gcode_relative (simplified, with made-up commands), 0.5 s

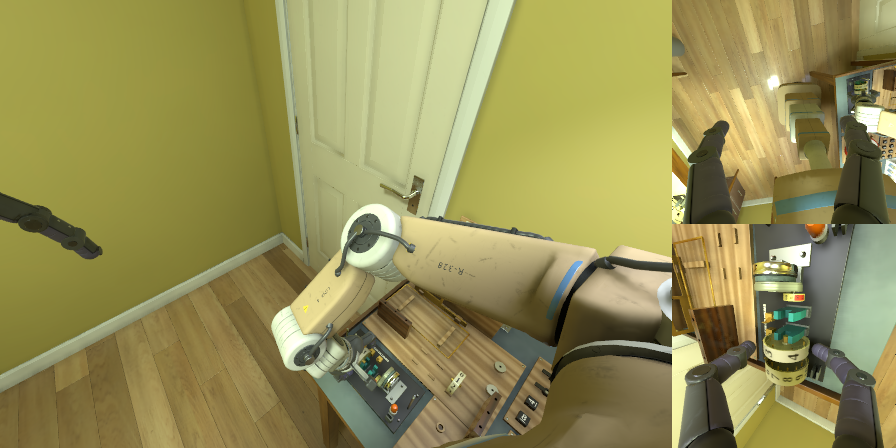R 317 -242 58, 10 -47 -88, -17 86 -48, 66, tips 0 -42 146, 0 41 147. L 400 161 530, 0 0 -100, 0 -100 0, 126, tips 0 75 146, 0 -74 147. Base. Head -30 40. Camera 90 -42 738, 66 -38 -65, -50 -87 0

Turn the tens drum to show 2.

T1 G91 G1 X-2.0 Y12.3 Z-3.7 A2.3 B0.9 C1.3 S66.4
